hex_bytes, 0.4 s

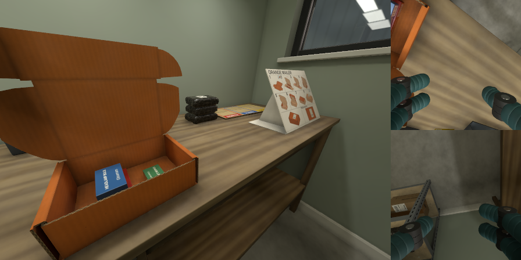R 464 85 141, 22 97 11, -43 -1 90, 49, tips 0 -33 145, 12 33 147, -12 32 147. L -272 1 98, -24 97 -6, -42 -16 -89, 56, tips 0 37 145, 12 -36 146, -12 -36 146. Base. Head -2 23. Camera 1056, 0 38 92, 100 0 0

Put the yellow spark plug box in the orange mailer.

8008008008008008009C7800800800800800800800800800495AC28BE78499B4CE8E5800800800800800800800800800800800800800800
